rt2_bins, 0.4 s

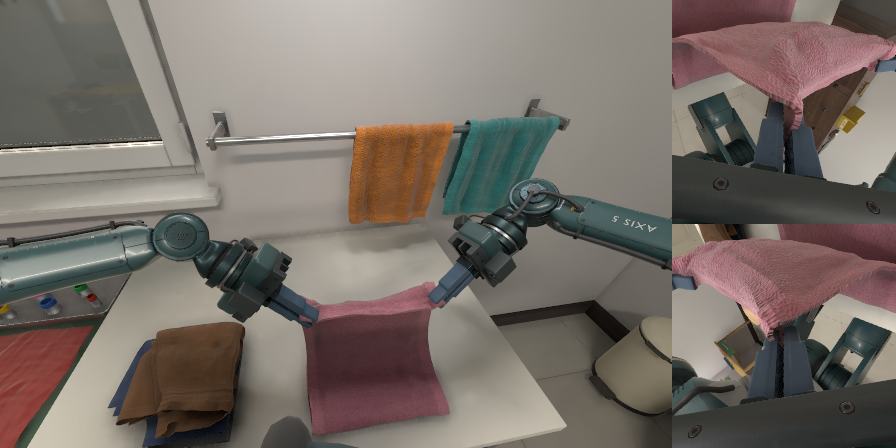R 358 -220 986, -28 74 -61, 1 -64 -77, 3. L 359 -8 982, -27 -74 -62, 0 -64 77, 4. Base. Camera 115 -13 1339, 79 -12 -60, -15 -99 0

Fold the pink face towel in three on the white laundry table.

0 152 128 106 128 123 128 254 152 128 106 129 124 128 242 128 128 128
